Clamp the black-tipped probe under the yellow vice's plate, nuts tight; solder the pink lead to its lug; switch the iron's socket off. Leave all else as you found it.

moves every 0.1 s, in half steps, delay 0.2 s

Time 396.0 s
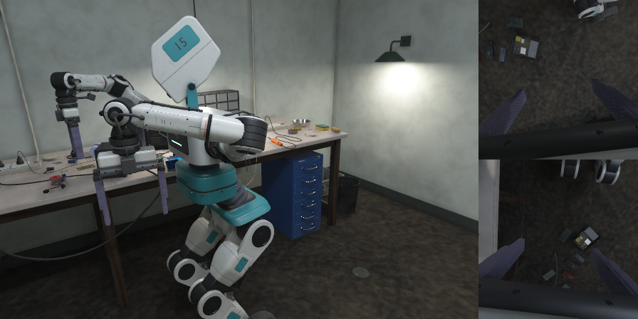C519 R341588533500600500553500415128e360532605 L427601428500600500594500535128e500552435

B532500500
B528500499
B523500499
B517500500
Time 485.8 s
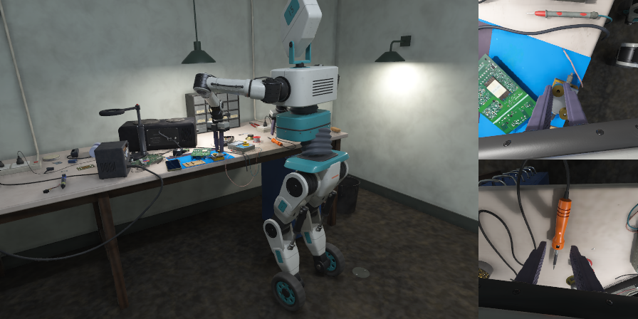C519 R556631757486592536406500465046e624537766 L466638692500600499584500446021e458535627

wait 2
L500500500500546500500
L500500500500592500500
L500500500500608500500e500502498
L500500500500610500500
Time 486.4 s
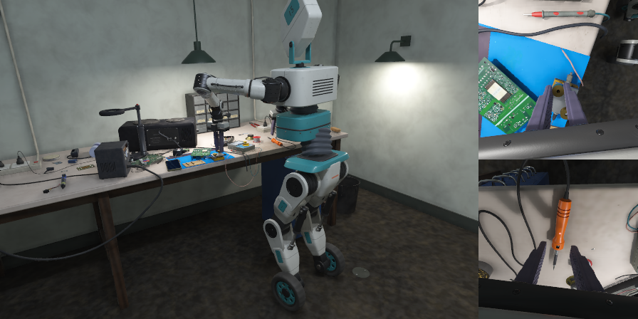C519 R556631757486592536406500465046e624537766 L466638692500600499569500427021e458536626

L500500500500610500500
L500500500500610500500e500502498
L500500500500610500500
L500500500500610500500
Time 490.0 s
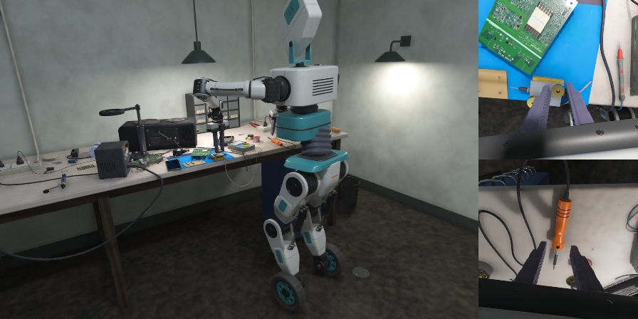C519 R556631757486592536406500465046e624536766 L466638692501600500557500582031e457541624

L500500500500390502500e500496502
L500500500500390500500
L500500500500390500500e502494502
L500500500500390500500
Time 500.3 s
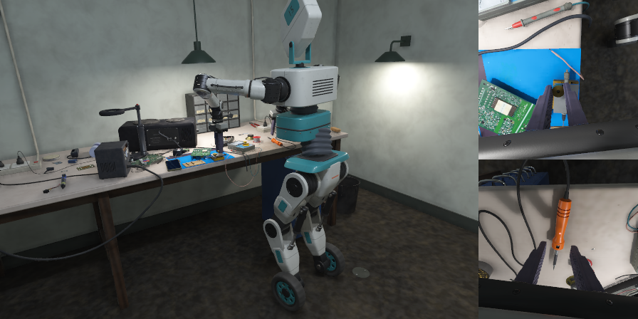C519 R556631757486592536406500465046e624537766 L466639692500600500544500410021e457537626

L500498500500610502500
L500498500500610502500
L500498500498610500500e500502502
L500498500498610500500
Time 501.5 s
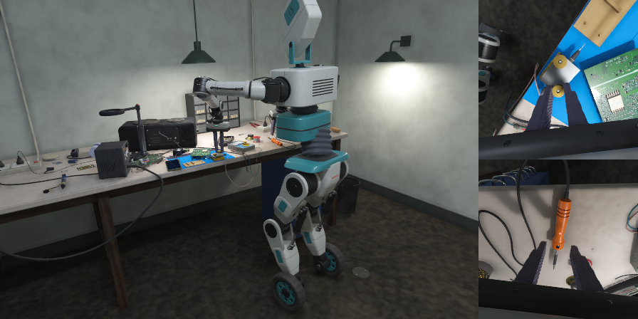C519 R556631757486592536406500465046e624537766 L466639692500600501412500547021e457539624

L500498500500610500500
L500498500500610500500
L500498500500610502500e500500500
L500498500500610502500
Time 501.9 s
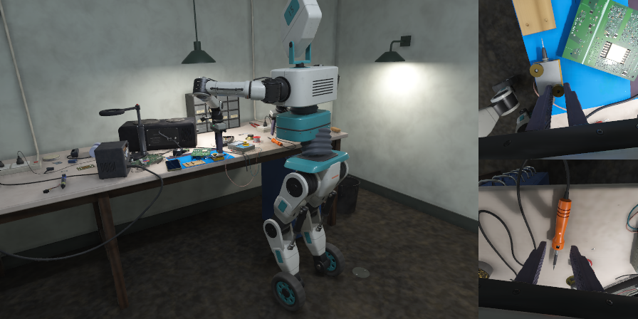C519 R556631757486592536406500465046e624537766 L466639692501600500465500594021e457540624

L500498500500610500500
L500498500500610500500e500500502
L500498500500610500500
L500498500500610502500
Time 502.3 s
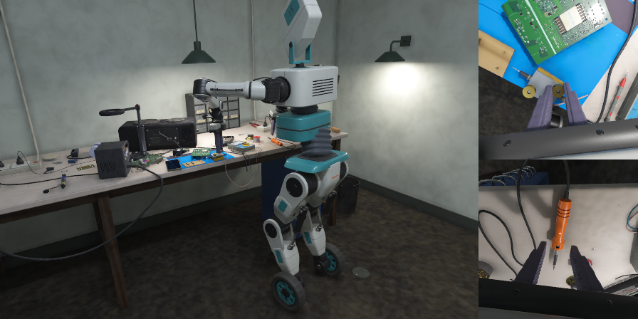C519 R556631757486592536406500465046e624537766 L466639692501600500555499584021e457541624

L498498500500604500500e500498500
L500498500500572500500
L500498500500536502510
L500498498500514500500
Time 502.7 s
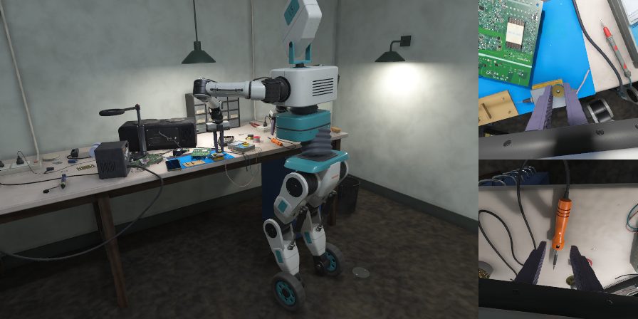C519 R556631757486592536406500465046e624537766 L466639692501600500596499527021e457541624

hold
hold
L500500500498492500500
L500500500498458500500
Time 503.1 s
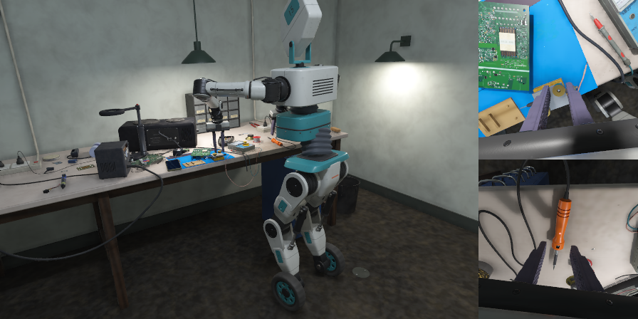C519 R556631757486592536406500465046e624537766 L466639692501600500598499521031e457541623

L500502502500420500500
L500502500500400502500e500498502
L500500500500398502500
L502498500502398500500e500494502
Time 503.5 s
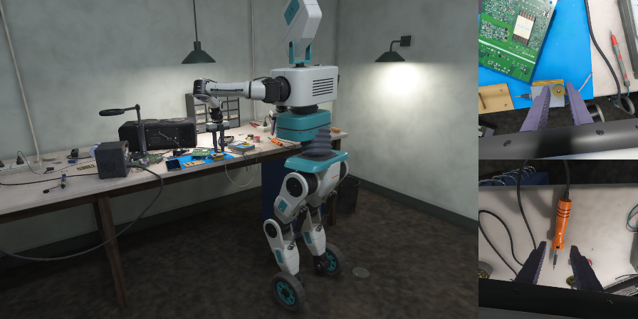C519 R556631757486592536406500465046e624537766 L466639692500600500575500566031e457541624

L500500500500398500500
L500500500500398500500
L500500500500398500500e500498502
L500500498500398500500
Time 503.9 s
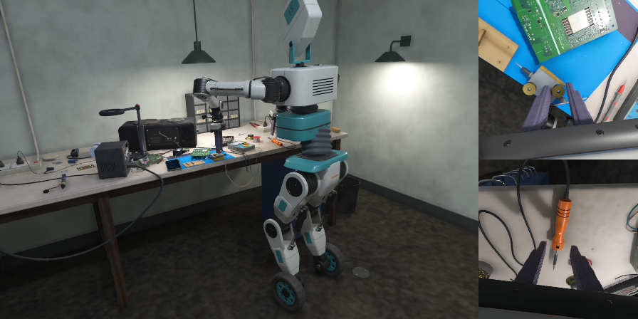C519 R556631757486592536406500465046e624536766 L466639692500600500508500600031e457541624

L500500500500398500500e501496504
L500502500500398500500
L500500502500398500500e501496504
L500500500500398500500
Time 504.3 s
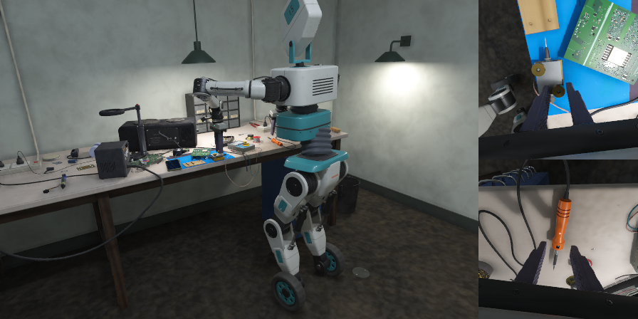C519 R556631757486592536406500465046e624536766 L466639692500600500436500577031e457540624

L500498500500398500500e502494502
L500500498500398500500
L500498500500398500500
L500498500502398500500e500490500
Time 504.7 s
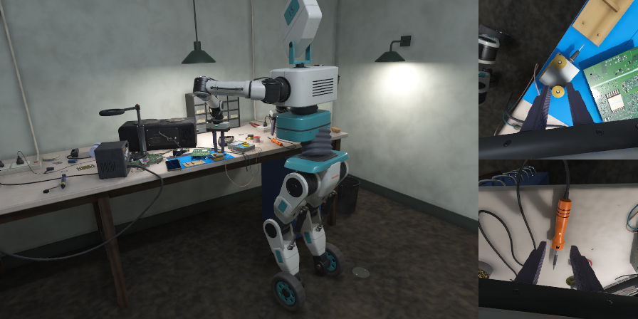C519 R556631757487592536406500465046e625538766 L466639692500600500400500510031e457539624

L500502500500398500500
L500500500500400500500
L502502500500400500500
L500500500500398500500e501496504
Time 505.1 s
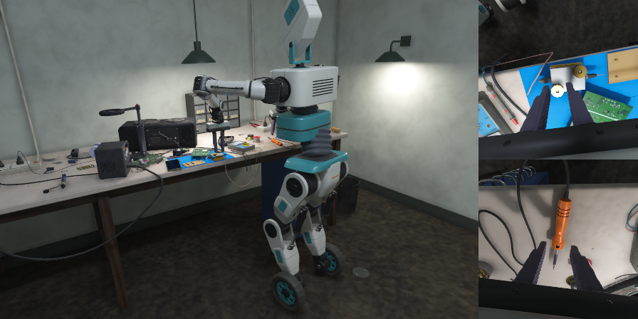C519 R556631757486592536406500465046e624537766 L466639692499600500422499438031e457538625

L500500500500398500500
L500500500502398500500e501494504
L500500500502404500469
L500498500500432500500
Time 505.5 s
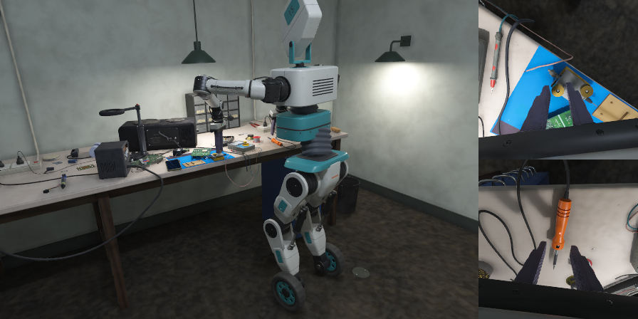C519 R556631757486592536406500465046e624536766 L466639692499600500488499401031e457538626

L500500500500466500500
L500500500500488500500
hold
hold
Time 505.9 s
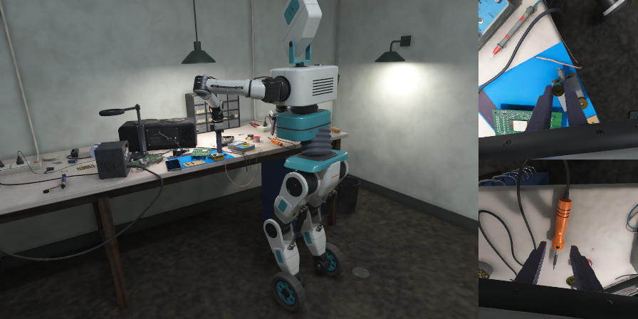C519 R556631757486592536406500465046e624536766 L466639692499600499521500402021e457538626

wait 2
L500500500500546500500e500500502
L500500500500592500500
L500500500500608500500e500504498
L500500500500610500500
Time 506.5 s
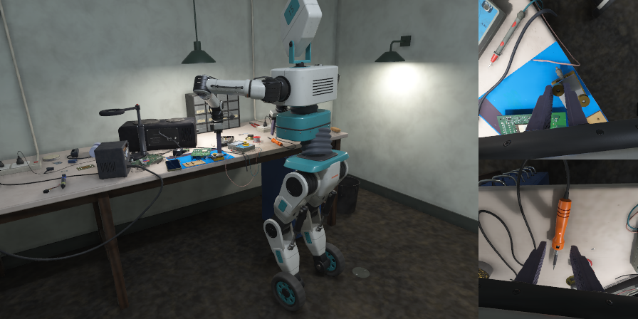C519 R556631757486592536406500465046e624536766 L466639692499600500487500401021e457538625

L500500500500610500500e500502498
L500500498500610500500
L500500498500610500500e499500496
L500500498498610500500
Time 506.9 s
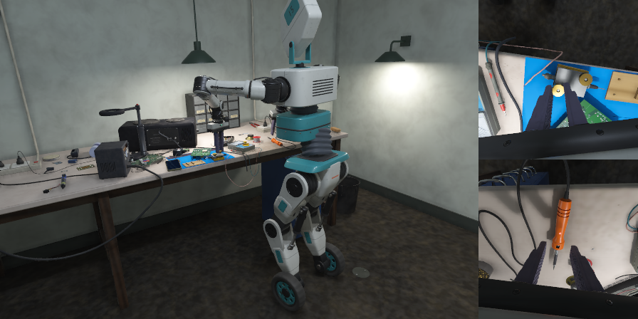C519 R556631757486592536406500465046e624537766 L466639692499600500424500435021e457538625

L498500498498610500500
L498502498500606500500e500500500
L498504500500580500500
L498508500500552502500
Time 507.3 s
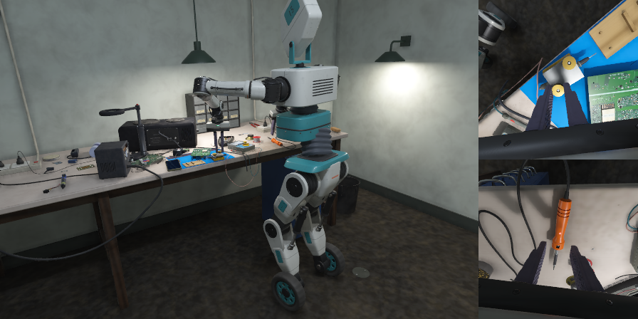C519 R556631757486592536406500465046e624537766 L467639692500600501402500521021e457539624

L496512501500538502500
L496514501500540500500
L496516499500566500500
L496516499500594502500e500504500
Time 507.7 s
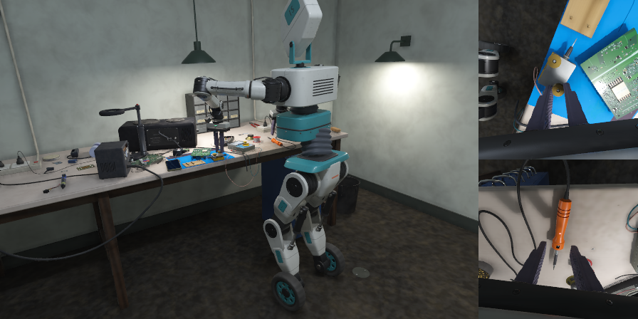C519 R556631757486592536406500465046e624537766 L467639692500600500416500554021e457540624

L496516501500608502500e500502502
L496516501500606500500e500506500
L496516501500584500500
L496514501500560502500
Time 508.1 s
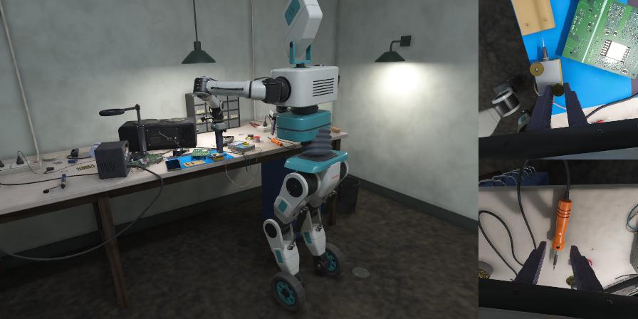C519 R556631757486592536406500465046e624537766 L467639692501600500476500597021e457540624

L496514501500558502500
L496514501502562500500
L496514501502556500500
L496514501500542500500e500500502
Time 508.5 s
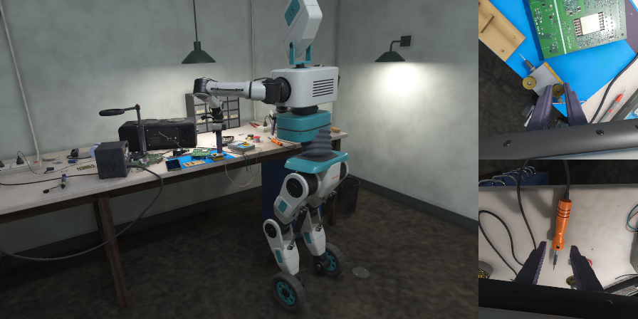C519 R556631757486592536406500465046e624537766 L467639692501600500522500598021e457541624

L496514501500524500500
hold
L498514500500504502500
hold
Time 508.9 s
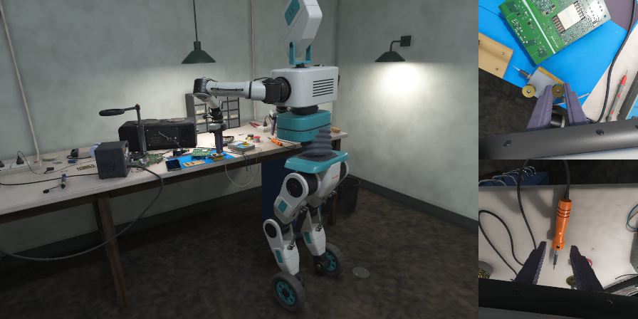C519 R556631757486592536406500465046e624537766 L467639692501600500540500592022e457541624

hold
L498512500500524500500
L498512500500544500500
L498512500500534500500
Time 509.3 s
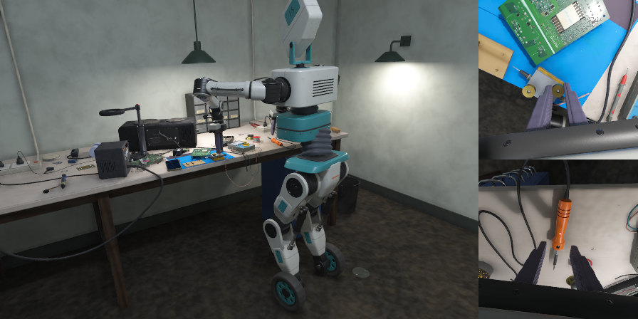C519 R556631757486592536406500465046e624537766 L467639692500600500546500589022e457541624

hold
hold
L500504500500498500500
L500500500500494500510
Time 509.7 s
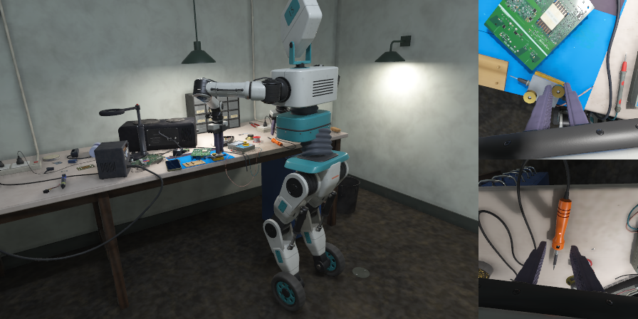C519 R556631757486592536406500465046e624537766 L466639692500600500559500581023e457541624

L500498500
L500498500500496500500
hold
L500498500500500500500
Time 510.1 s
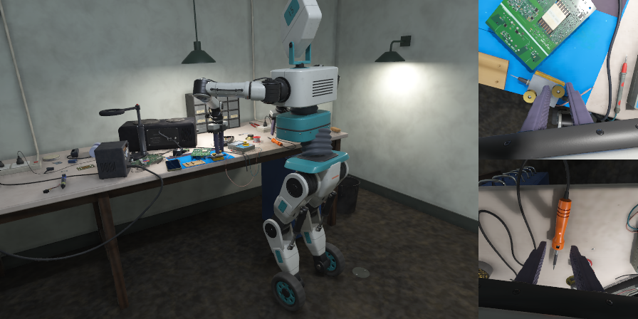C519 R556631757486592536406500465046e624537766 L466639692500600500557500582033e457541624

L500484502500504500500
L503468503500514500500
L516468509500538500500e503480505
L530478516500560500483e504488518
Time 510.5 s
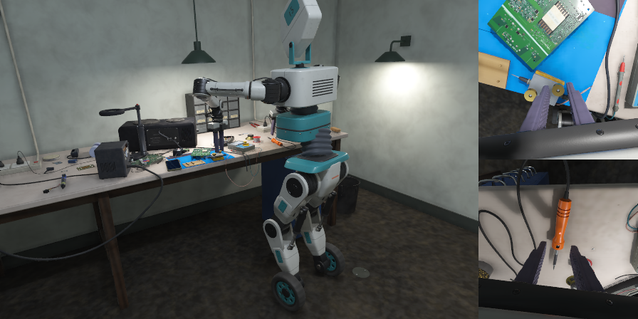C519 R556631757486592536406500465046e624537766 L467636692500600500560500580033e457540623

L540490522500574500500e506496525
L544498523500582500500e507498531
L544510521500582500500e510504535
L537516520500576500500
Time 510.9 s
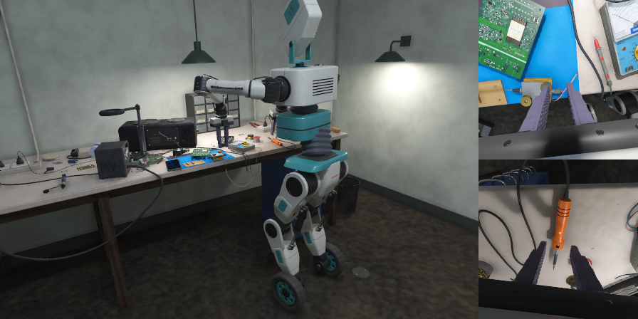C519 R556631757487592536406500465046e624536766 L474633696500600500592500538015e458538628

L521524512500558500500
L505524505500536498500
L500518500500518498500
hold
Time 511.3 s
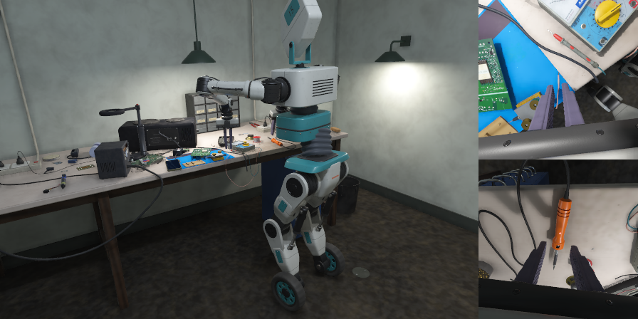C519 R556631757486592536406500465046e624537766 L480637699500600499600500495016e459540633

hold
hold
R500524500 L500522500500504500500
R498548500 L500542500500508500500
R498558500 L500542500
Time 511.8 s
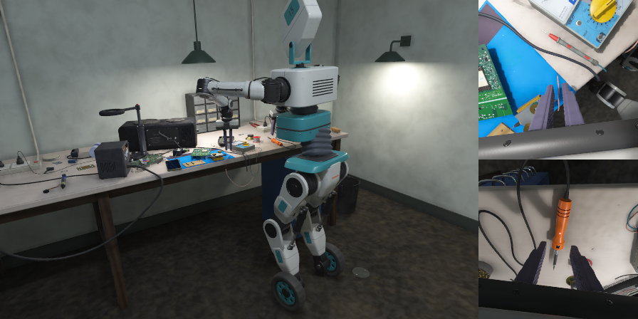C519 R556631757486592536406500465046e624538766 L480638699501600500600499492016e459542633

R500552500 L500530500500502502484
R502540500 L500516500
R500528500500500500460 L500506500
R500516500500500500460
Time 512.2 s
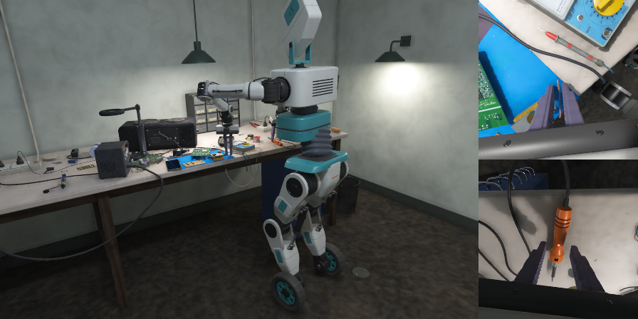C519 R556643757487592536406500465046e620544767 L480646699500600499599500488016e460546635

R500506500500500500460
R500502500500500500469 L500500500
hold
hold
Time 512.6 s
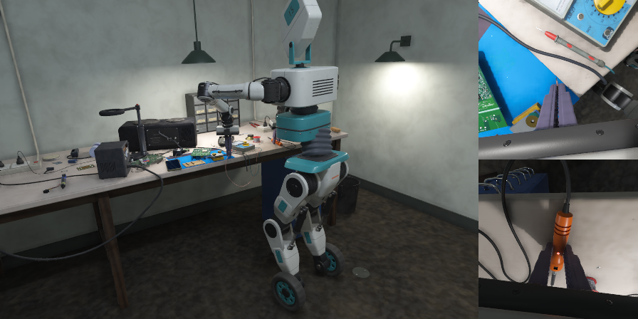C519 R555646757487592536406500465021e620546767 L480647699500600500599500488003e460546635

hold
hold
R500484500498498500500
R500468500498490500500
R496460499498470498500
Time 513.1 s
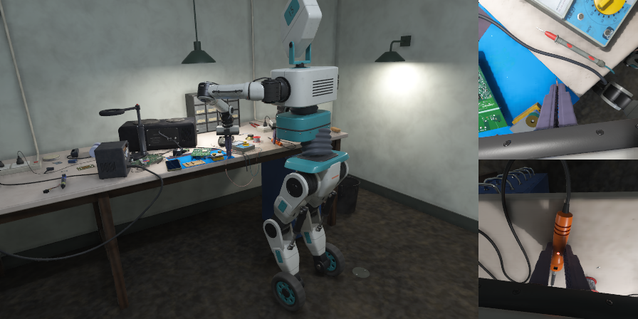C519 R556646757487593536406500465021e621545767 L480647699500600499599500488003e460546635

R495460497495452497500e557478497
R497456495493440495500e566478493
R501454494492434494500e563474490
R510460498494434493500e567486487
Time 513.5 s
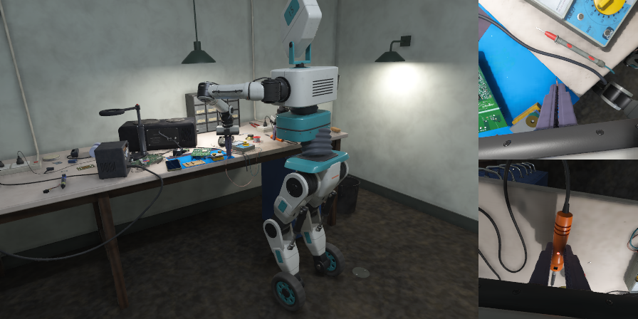C519 R555637756480594528419500441021e632539766 L480647699500600500599500488003e460546635

R518468500496440493500e562500486
R525486502497458495500e546500487
R526500504500478498500
R517504504
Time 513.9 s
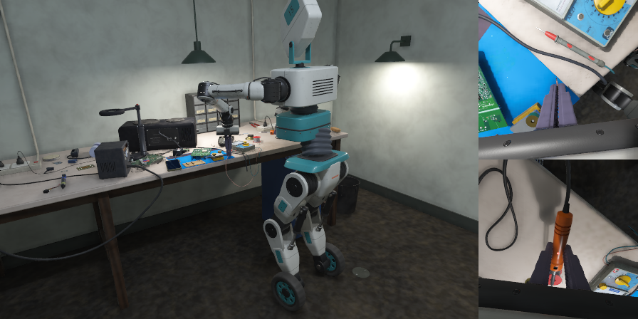C519 R558629756474596513454500411021e644538763 L480647699500600500599500488003e460546635

R506502501500498498500
R500502500500498498500
R500500500
hold
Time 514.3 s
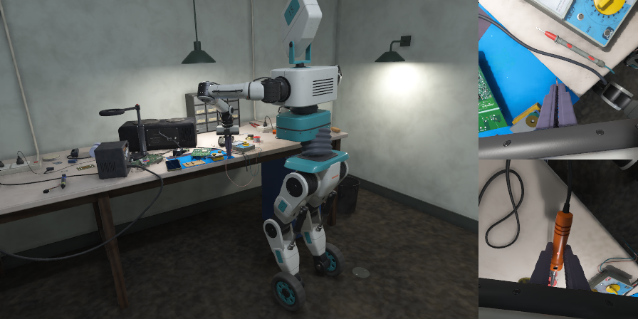C519 R561630756474596511459500409021e647538762 L480647699500600500599500488003e460546635

R500500500
R495508495
R490518490
R490518490
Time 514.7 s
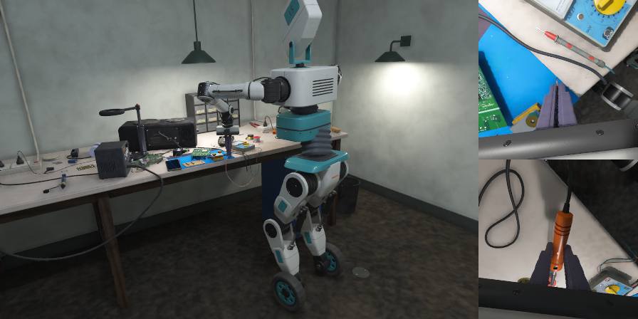C519 R561630756474596511460500409021e646538762 L480647699500600500599500488003e460546635

R492514492
R494508493
R497502495
R497500495
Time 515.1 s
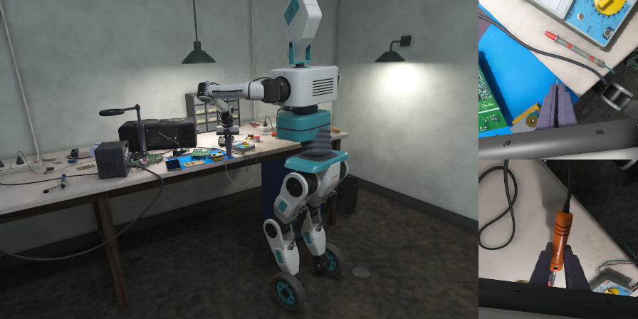C519 R559633754474596511459500409021e643539764 L480647699500600500599500488003e460546635

R499500494
hold
hold
hold
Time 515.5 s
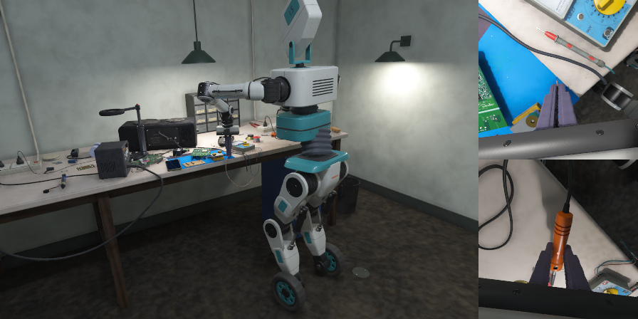C519 R558634753474596511459500409021e642539764 L480647699500600500599500488003e460546635

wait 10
R498500500
R496500499
hold
R498500498
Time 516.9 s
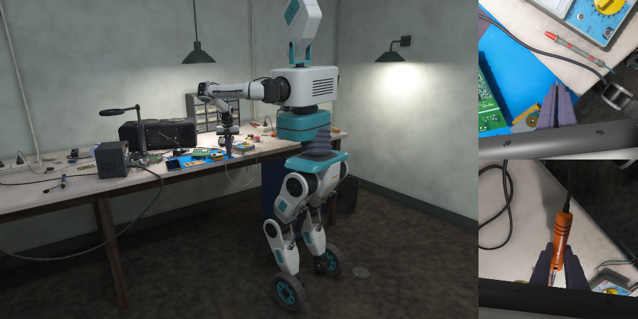C519 R558634753474596511459500409021e642539764 L480647699500600500599500488003e460546635

hold
hold
hold
hold
